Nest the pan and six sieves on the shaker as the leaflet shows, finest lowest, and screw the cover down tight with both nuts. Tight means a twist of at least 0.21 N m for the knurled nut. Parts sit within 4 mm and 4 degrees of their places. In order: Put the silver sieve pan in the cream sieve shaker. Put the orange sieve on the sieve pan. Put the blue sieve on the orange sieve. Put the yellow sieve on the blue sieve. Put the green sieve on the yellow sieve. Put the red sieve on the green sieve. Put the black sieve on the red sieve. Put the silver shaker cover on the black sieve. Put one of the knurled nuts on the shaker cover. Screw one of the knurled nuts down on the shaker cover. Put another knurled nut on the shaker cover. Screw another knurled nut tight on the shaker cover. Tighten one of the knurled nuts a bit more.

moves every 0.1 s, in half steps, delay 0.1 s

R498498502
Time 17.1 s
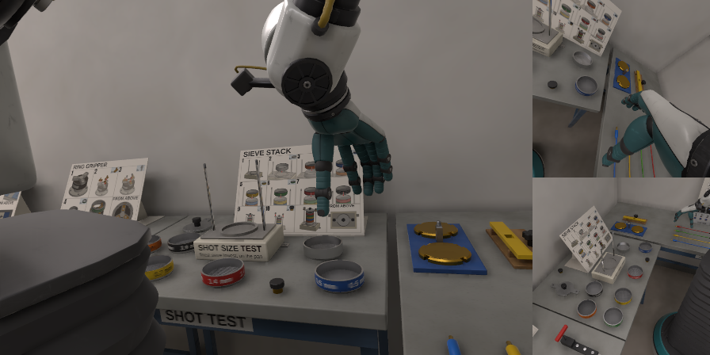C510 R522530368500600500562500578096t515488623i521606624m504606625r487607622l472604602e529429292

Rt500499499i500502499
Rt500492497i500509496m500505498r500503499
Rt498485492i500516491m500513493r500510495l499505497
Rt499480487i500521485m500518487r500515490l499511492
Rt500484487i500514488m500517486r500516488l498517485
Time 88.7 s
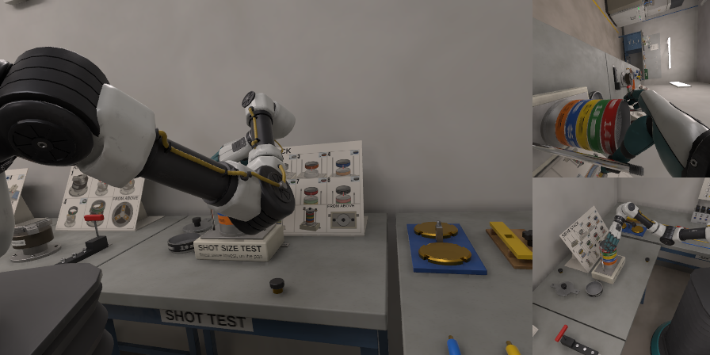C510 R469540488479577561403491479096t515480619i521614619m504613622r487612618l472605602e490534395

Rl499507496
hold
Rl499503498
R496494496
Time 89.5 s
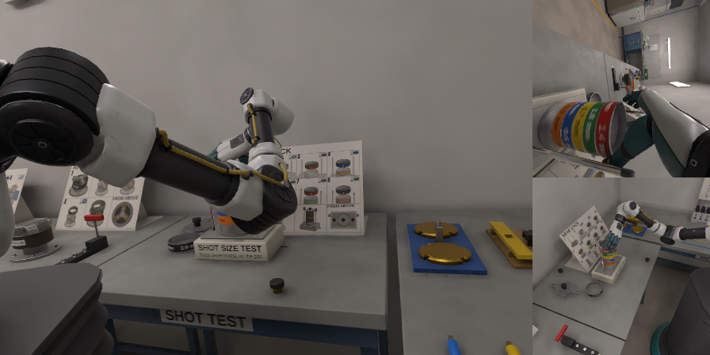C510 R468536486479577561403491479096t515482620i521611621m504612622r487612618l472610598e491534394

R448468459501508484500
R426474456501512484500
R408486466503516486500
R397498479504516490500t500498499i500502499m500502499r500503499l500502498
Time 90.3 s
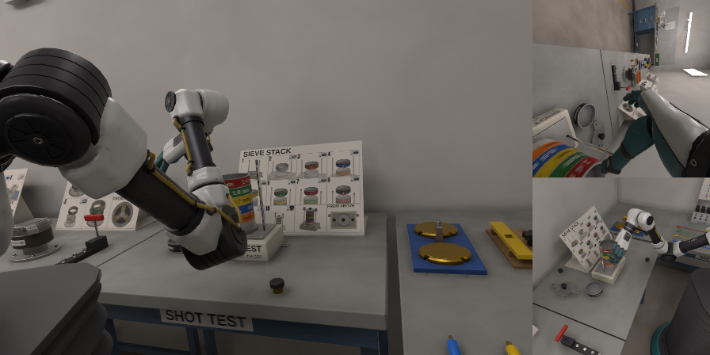C510 R439532477501576565400504496096t515480619i521613620m504614621r487615617l472609599e464550396

R446568547504516506500
R455574552504514506500
R463578554502514506500
R469580555502514506500
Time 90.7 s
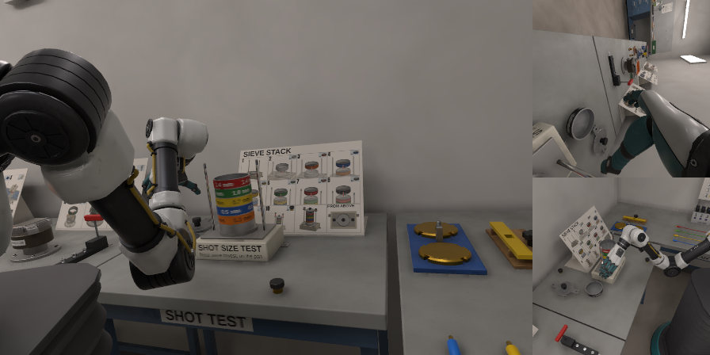C510 R427547487505576565400499508096t515480619i521614620m504614621r487615617l472609599e443556394

R475582555504514504500
R481582553504516504500
R494578548504516504500
R504570540504514502500
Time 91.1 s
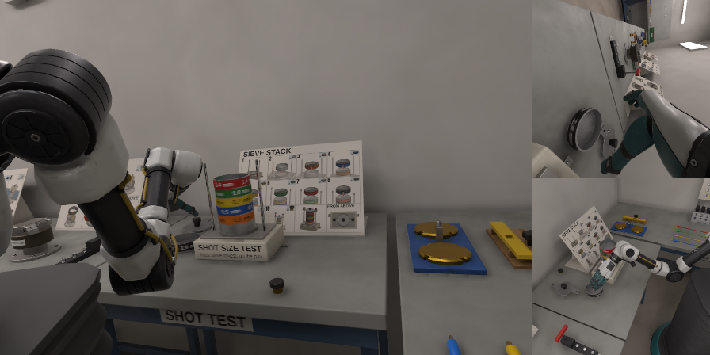C510 R421565499508576565402495518096t515480619i521614620m504614621r487615617l472609599e435557393

R515556529504512502500
R517540519504508502500
R514520509
R506506502502502500500
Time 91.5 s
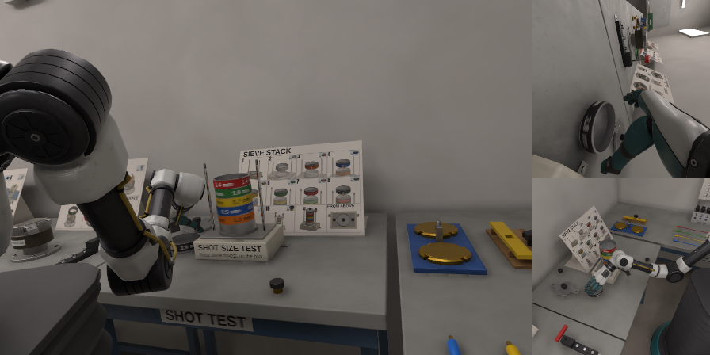C510 R423577505512575565404493526096t515480619i521614620m504614621r487615617l472609599e436557393

hold
hold
R496500500500510500500
R494504500500518500500
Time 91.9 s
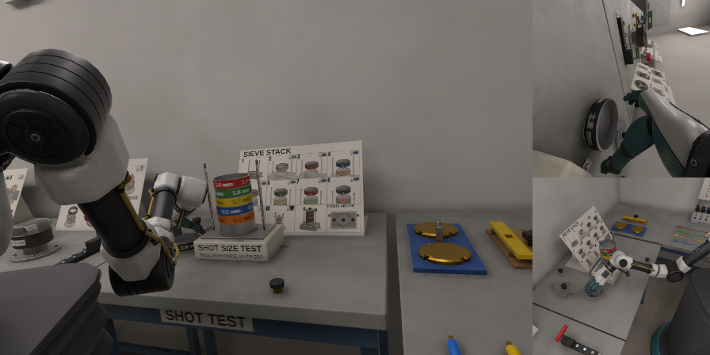C510 R424578506513574566404493527096t515480619i521614620m504614621r487615617l472609599e436557393

R492506500500522500500
R494506500502522498500
R496514500502514498500
R498524498500506500500
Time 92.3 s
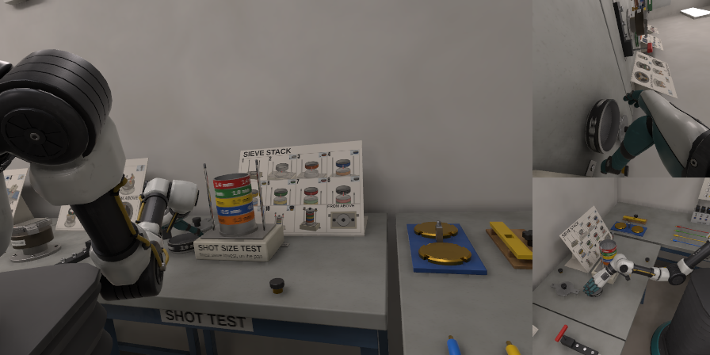C510 R423580506522574563409493540096t515480619i521614620m504614621r487615617l472609599e431558391

R500528498
R500524498
R498514498
hold
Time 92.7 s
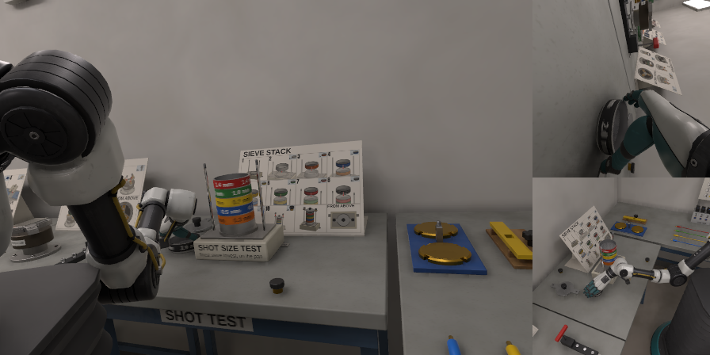C510 R423586506523574562410492543096t515480619i521614620m504614621r487615617l472609599e430559390

hold
Rt500505503i500493504m500494504r500493504l500493505
Rt500512506i500487506m500488505r500487504l500487508
Ri500485505m500488504r500487503
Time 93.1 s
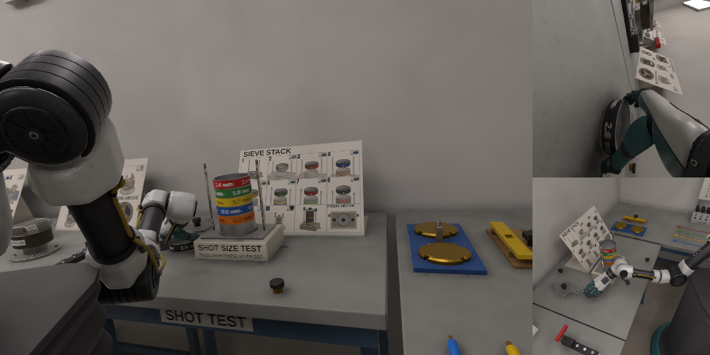C510 R423587506524574563410493543096t515481619i521613621m504613622r487614618l473607600e430559389

Rt500504501i500496501m500488501r500490501l500496502
Rt500503501i499500500m499500500r500497501l500503499
Rt500519504i499494502m500497500
Rt500536505i499483504m500493501
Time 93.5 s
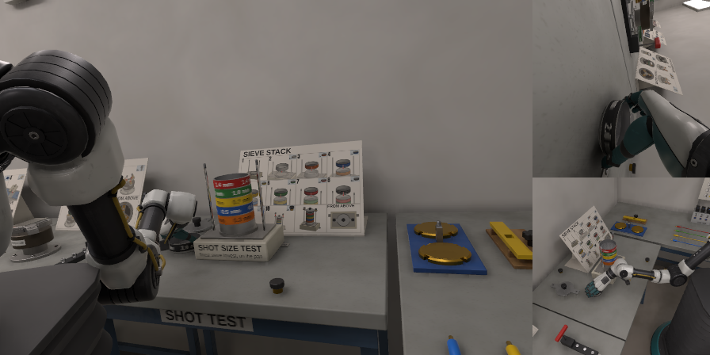C510 R423587506523574563410492543096t515485622i521606624m504602625r487600621l473597606e430559389

Rt501547502i499474505m501487501
Rm501485501
Rt501546502i499471505m501481500r500496500l500497501
Rm501480500
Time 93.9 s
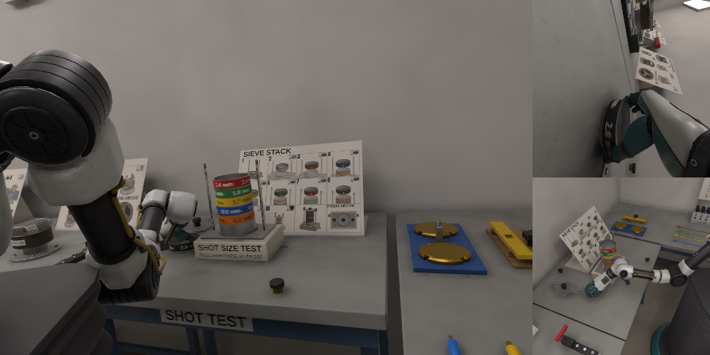C510 R423587506523574563410492543096t515492624i521606624m504604625r487600622l472600605e430559389

hold
hold
R496474496500496498500
R492448492500492498500
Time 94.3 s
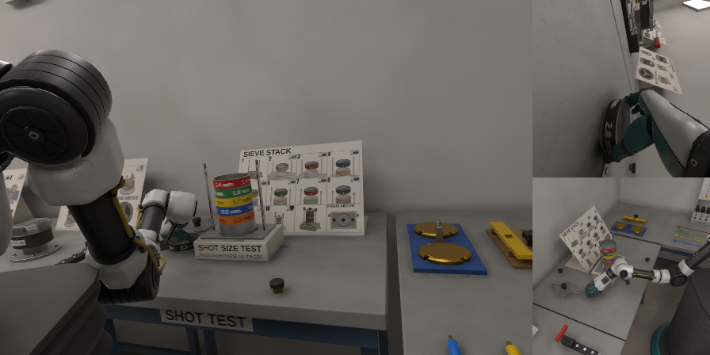C510 R423587506523575562410493543096t515491624i521606624m504604625r487597622l472596606e430559389

R491420486502486500500
R491412474500482500500
R502404460500478500500
R510402450500476500500
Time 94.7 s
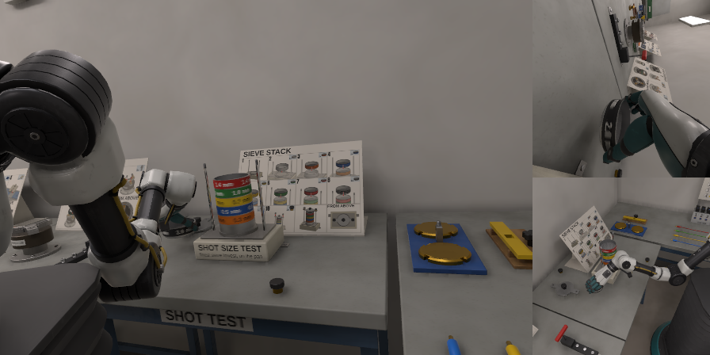C510 R421571502517574565406493532096t515491624i522606624m504604625r487596622l472596606e431559390

R519406445500476500500
R525408443500476500500t501544502i498470505
R531410441500476500500
R537410440498478500500
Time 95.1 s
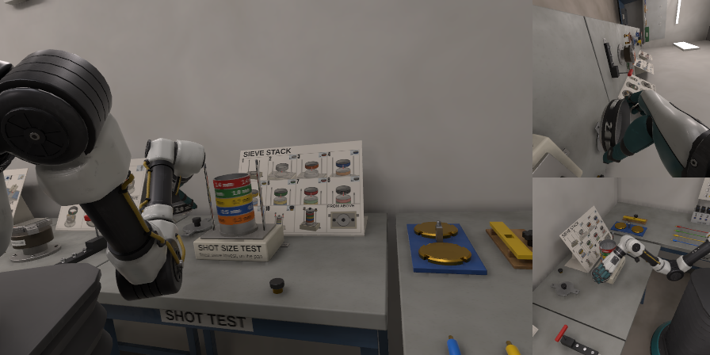C510 R426552491506574567402493516096t515491624i522606624m504604625r487596622l472596606e440559391

R541412440498478500500
R547416442498478500500
R554422449500478500500
R564432457500480502500
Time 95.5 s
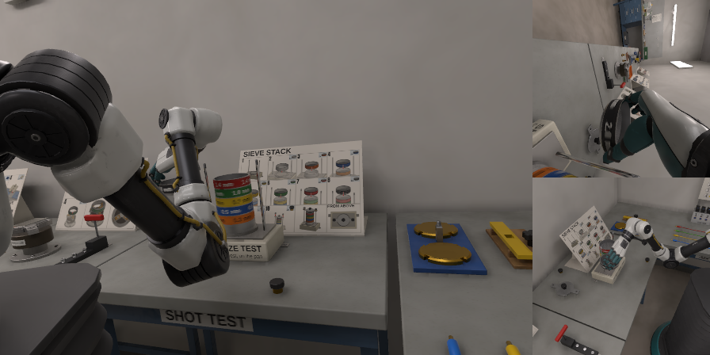C510 R435535480495574567400493500096t515491624i522606624m504604625r487596622l472596606e460555393

R578446468498480502500
R589456482498480502500
R596472503500482500500
R595486525500484500500
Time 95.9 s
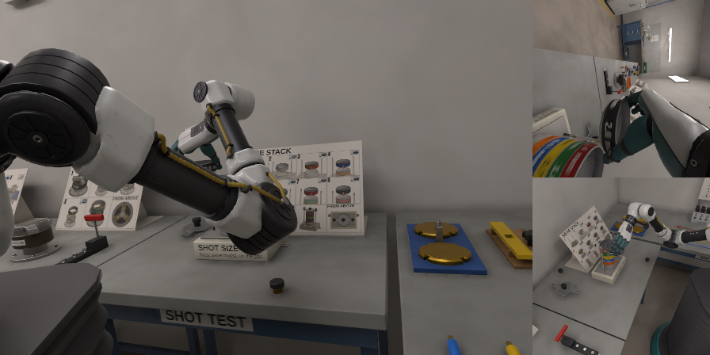C510 R451526474485574565401493486096t515491624i522606624m504604625r487596622l472596606e490541389

R580502544500486500500
R562512553500490500500
R538518548500494500500
R526514537
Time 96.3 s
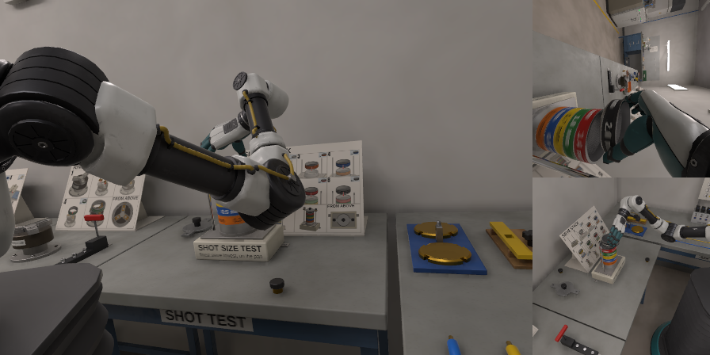C510 R467527484479574564403492477096t515491624i522606624m504604625r487596622l472596606e494532393

R513508519
Rt502543502i498469505
hold
hold
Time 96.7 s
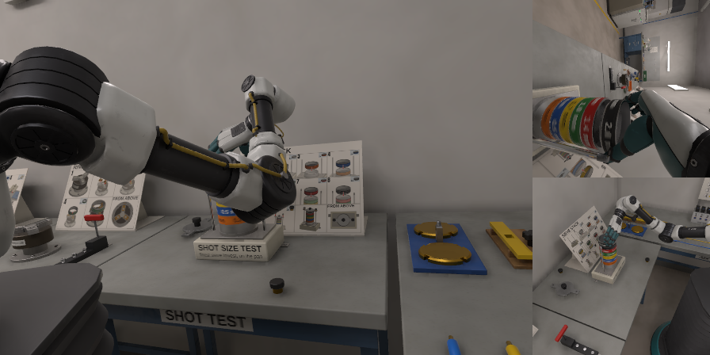C510 R470529488479574564403492476096t515491624i522606624m504604625r487596622l472596606e491530397

R494500496498500500500
R492506496
R494510496
R496510496
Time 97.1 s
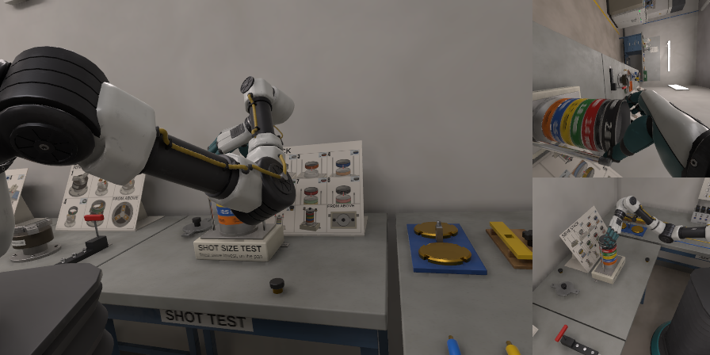C510 R469531487479575563403492477096t515491624i521606624m504604625r487596622l472596606e491531397

R498508496
R498506498500500502500
R498502498
R498500498t500532504i498477505m501485501l500499501
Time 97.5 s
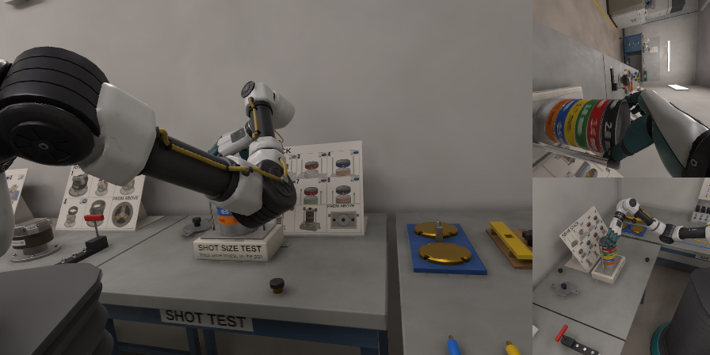C510 R469533487478575563403491476096t515491624i521606624m504604625r487596622l472596606e491532396

Rt500511502i499492502m500495500l500500501
Rt500499499i500500499m500501500r500501500l500501500
Rt501498498i500502498m500503499r500504500l500503498
Rt501496498i500505498m500505499r500505500l500505497
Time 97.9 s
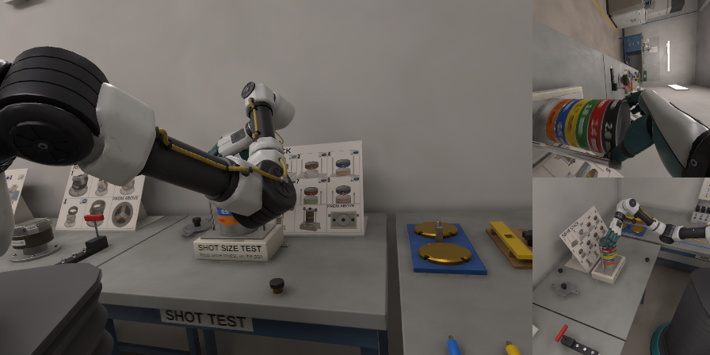C510 R469534487478575563403491476096t515489623i521606623m504605625r487597622l472596606e491532396

Ri500504498m500504499r500504500
Ri500502499m500505497r500509498l500507496
Rt500497499r500511496l499512493
Ri500501500
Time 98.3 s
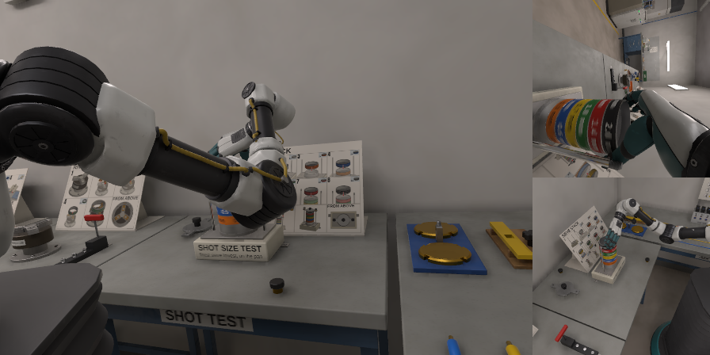C510 R469534487478575563403491476096t516485621i521611621m504611623r487606621l473600605e491532396

Rt500497499l499507496
Rr500502500l499504497
hold
hold
